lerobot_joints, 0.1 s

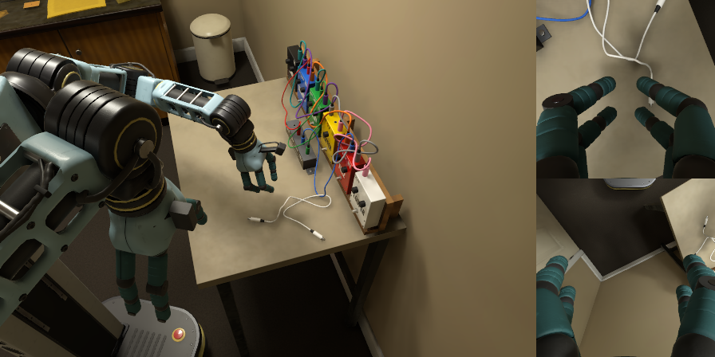R joints 123 21 -92 92 121 -98 -18, 410 -31 445, 0 0 -100, 0 100 0, 112, tips 19 -66 131, 19 66 131, -19 66 131, -19 -66 131. L joints -11 51 2 119 -135 83 -70, 423 362 108, 30 0 -95, -1 -100 0, 20, tips 19 18 131, 19 -18 131, -19 -17 131, -19 18 131. Torso joints 757. Base. Camera 601 -224 888, -17 60 -78, 97 23 -4
{"right_j1.pos": 122.8, "right_j2.pos": 21.2, "right_j3.pos": -92.3, "right_j4.pos": 91.8, "right_j5.pos": 120.9, "right_j6.pos": -98.4, "right_j7.pos": -17.7, "right_grip.pos": 100, "right_thumb_x.pos": 18.6, "right_thumb_y.pos": -65.9, "right_thumb_z.pos": 131.2, "right_index_x.pos": 18.6, "right_index_y.pos": 65.7, "right_index_z.pos": 131.2, "right_middle_x.pos": -18.6, "right_middle_y.pos": 65.7, "right_middle_z.pos": 131.2, "right_ring_x.pos": -18.6, "right_ring_y.pos": -65.7, "right_ring_z.pos": 131.2, "left_j1.pos": -11.2, "left_j2.pos": 50.7, "left_j3.pos": 2.2, "left_j4.pos": 118.8, "left_j5.pos": -135.1, "left_j6.pos": 82.5, "left_j7.pos": -70.0, "left_grip.pos": 18, "left_thumb_x.pos": 18.8, "left_thumb_y.pos": 18.4, "left_thumb_z.pos": 131.2, "left_index_x.pos": 18.6, "left_index_y.pos": -17.7, "left_index_z.pos": 131.1, "left_middle_x.pos": -18.6, "left_middle_y.pos": -17.5, "left_middle_z.pos": 131.0, "left_ring_x.pos": -18.6, "left_ring_y.pos": 18.3, "left_ring_z.pos": 130.9, "t1.pos": 756.9, "forward.pos": 0.0, "left.pos": 0.0, "turn_left.pos": 0.0}

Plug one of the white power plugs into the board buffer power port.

{"right_j1.pos": 122.8, "right_j2.pos": 21.2, "right_j3.pos": -92.3, "right_j4.pos": 91.8, "right_j5.pos": 120.9, "right_j6.pos": -98.4, "right_j7.pos": -17.7, "right_grip.pos": 100, "right_thumb_x.pos": 18.6, "right_thumb_y.pos": -65.8, "right_thumb_z.pos": 131.2, "right_index_x.pos": 18.6, "right_index_y.pos": 65.7, "right_index_z.pos": 131.2, "right_middle_x.pos": -18.6, "right_middle_y.pos": 65.7, "right_middle_z.pos": 131.2, "right_ring_x.pos": -18.6, "right_ring_y.pos": -65.7, "right_ring_z.pos": 131.2, "left_j1.pos": 5.3, "left_j2.pos": 44.9, "left_j3.pos": -14.4, "left_j4.pos": 109.6, "left_j5.pos": -136.9, "left_j6.pos": 93.5, "left_j7.pos": -65.7, "left_grip.pos": 18, "left_thumb_x.pos": 18.8, "left_thumb_y.pos": 18.4, "left_thumb_z.pos": 131.1, "left_index_x.pos": 18.6, "left_index_y.pos": -16.9, "left_index_z.pos": 131.0, "left_middle_x.pos": -18.6, "left_middle_y.pos": -17.8, "left_middle_z.pos": 131.1, "left_ring_x.pos": -18.6, "left_ring_y.pos": 17.6, "left_ring_z.pos": 130.9, "t1.pos": 756.8, "forward.pos": 0.0, "left.pos": 0.1, "turn_left.pos": 0.0}
